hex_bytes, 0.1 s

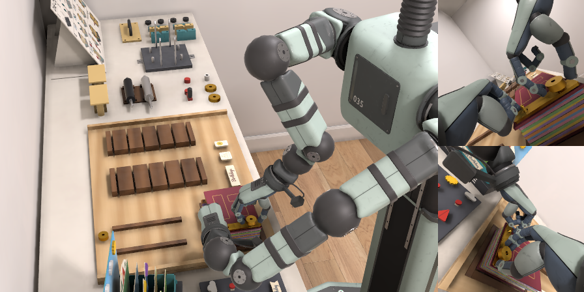R 83 1002 1034, 0 100 0, -100 0 3, 29, tips 13 19 104, 20 61 105, 5 60 105, -8 35 48. L 3 1012 1036, 8 80 60, 31 55 -77, 0, tips 18 -37 68, 15 -36 102, 5 -36 63, -8 -34 56. Base. Camera 1087, 0 60 80, 100 -1 0

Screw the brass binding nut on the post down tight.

8008008008027FD5FF9DF8008008008008008008008008008007EB812800800800800800800FFF800800800800800800800800800800800800800800800
